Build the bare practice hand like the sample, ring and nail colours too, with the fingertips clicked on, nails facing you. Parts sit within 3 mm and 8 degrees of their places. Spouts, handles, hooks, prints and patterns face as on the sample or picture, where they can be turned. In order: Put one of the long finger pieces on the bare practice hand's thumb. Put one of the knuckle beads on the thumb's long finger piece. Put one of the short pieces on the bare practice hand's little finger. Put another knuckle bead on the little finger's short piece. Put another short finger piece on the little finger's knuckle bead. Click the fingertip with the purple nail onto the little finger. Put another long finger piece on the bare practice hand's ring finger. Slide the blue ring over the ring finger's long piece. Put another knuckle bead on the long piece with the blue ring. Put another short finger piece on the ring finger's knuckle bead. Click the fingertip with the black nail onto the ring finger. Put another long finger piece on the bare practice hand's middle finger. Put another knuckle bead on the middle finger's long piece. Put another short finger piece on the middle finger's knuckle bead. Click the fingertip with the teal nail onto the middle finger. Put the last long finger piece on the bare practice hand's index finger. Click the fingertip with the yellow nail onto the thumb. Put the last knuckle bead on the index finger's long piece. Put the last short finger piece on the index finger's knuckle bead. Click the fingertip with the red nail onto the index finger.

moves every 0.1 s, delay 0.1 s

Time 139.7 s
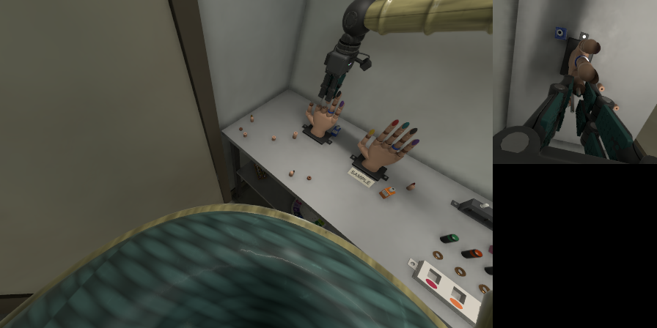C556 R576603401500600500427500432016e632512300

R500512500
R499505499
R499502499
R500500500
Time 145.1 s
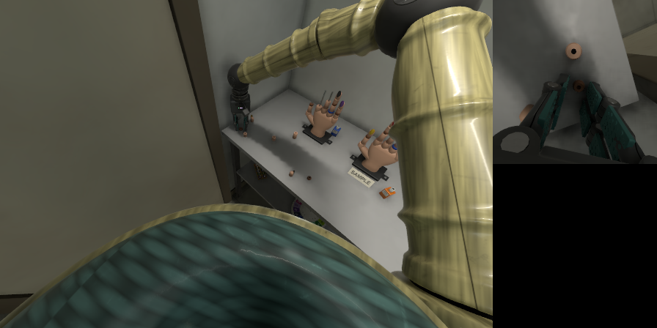C556 R493647406500600500400500495017e566525336

hold
hold
R500496500
R500488499
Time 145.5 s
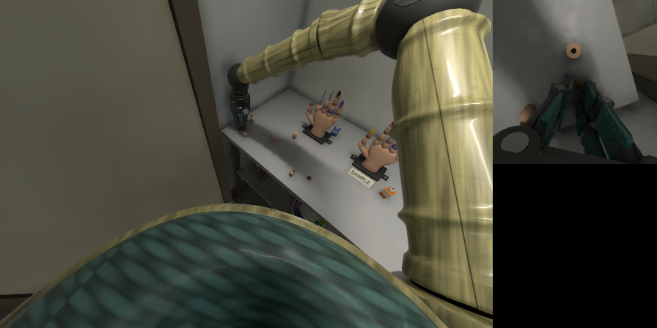C556 R493647407500600500400500495016e566525336

R506478495500498500500
R515470487500496500500e520477487
R527467482500493500500e532475483
R537468483499490500500e539477481
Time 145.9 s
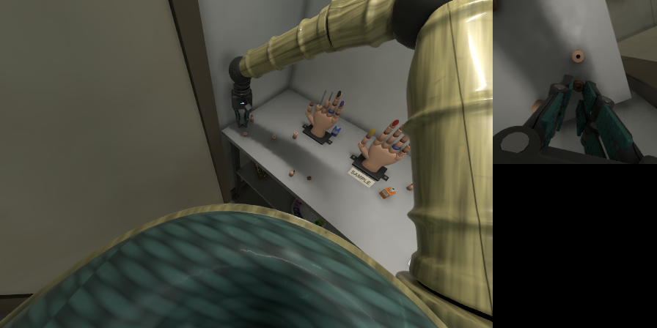C556 R495640405500600500400500493016e571519333

R543470488499488500500e542482480
R546470495499488500500e542487480
R547469499499488500500e541490480
R547468503499489500500e538492481
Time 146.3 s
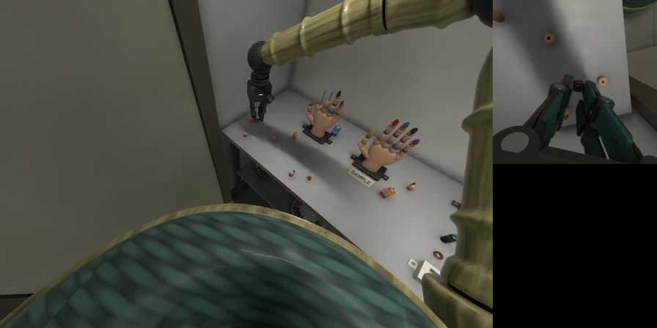C556 R514625399500600500403500476016e588510324

R545468504500489499500e535493481
R544467505500489499500e533494481
R543466504500488500500e531494480
R543465503500488500500e530495479
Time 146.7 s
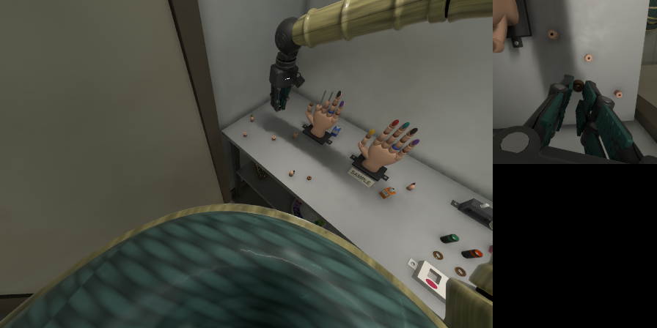C556 R533611401500600500408500460016e604507315

R543466502500489499500e527495479
R544466501500489499500e526496479
R545468500499488500500
R547472498499488500500
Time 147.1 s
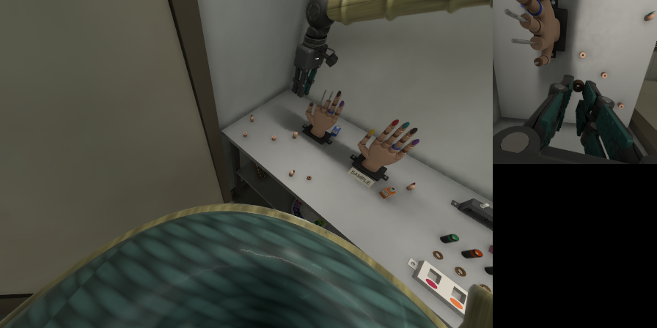C556 R553596402500600501417500445016e617505306

R545481498500490500500e525501481
R541491499500494499500e522505485
R531502500500497499500
R515510501
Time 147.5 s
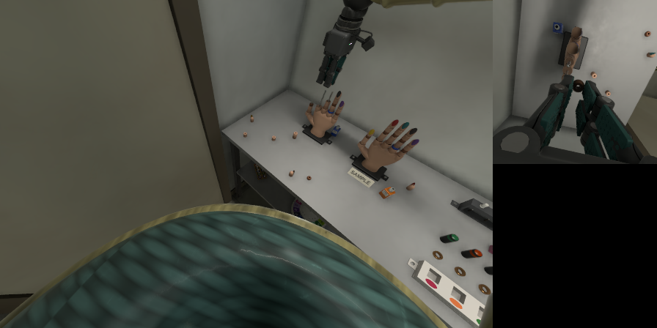C556 R572587401500600500426500433016e628505298

R503511500
hold
hold
hold
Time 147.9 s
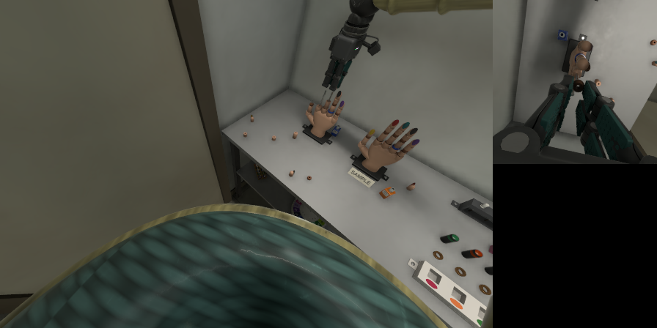C556 R576591401500600500426500432016e630507297

hold
R500502500
R501505500
R500505500500499500500
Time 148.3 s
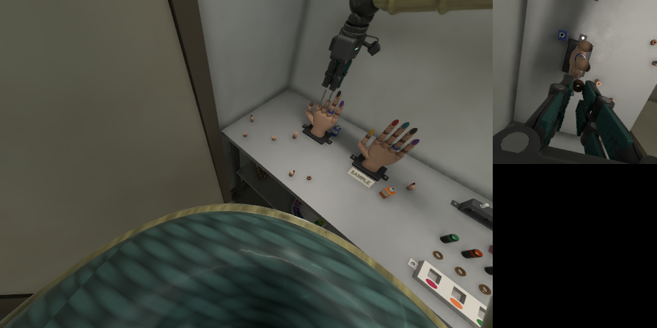C556 R576591401500600500426500432016e630507297

R499505500
R499505500
R500505500
R501503500
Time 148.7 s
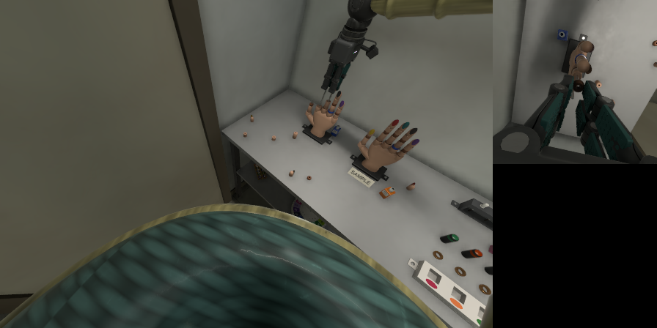C556 R576594401500600500427500432016e631508298

hold
R500500499
hold
R500501500
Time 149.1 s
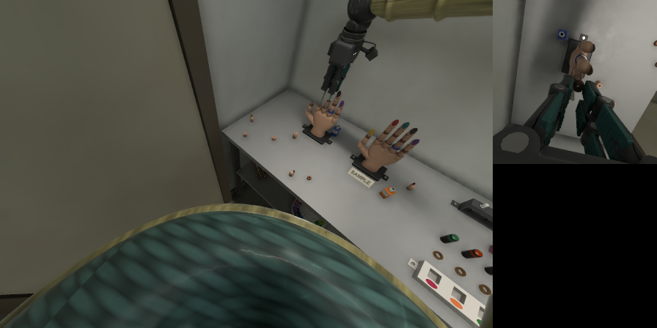C556 R577594401500600500427500432016e631508298

R500505500
R500510500
R500515500e503508504
R500518500e504510504
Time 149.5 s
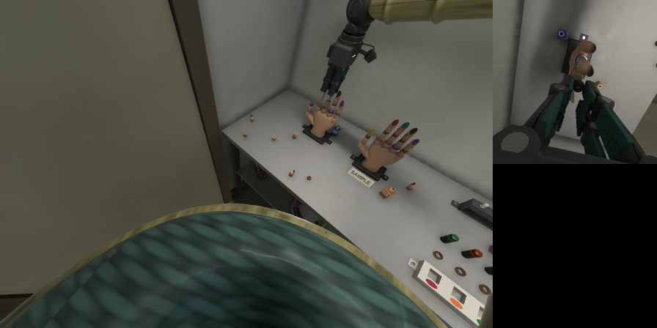C556 R577597401500600500427500432016e631509298

R500515500
R500510500
R500504499
hold
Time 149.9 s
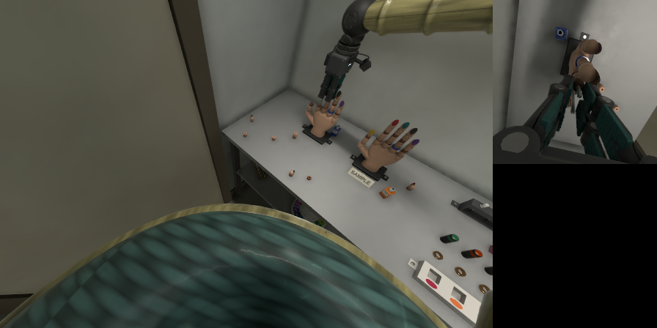C556 R577603401500600500427500432016e632512300

R500500500
hold
R500500500500500500514
hold
hold
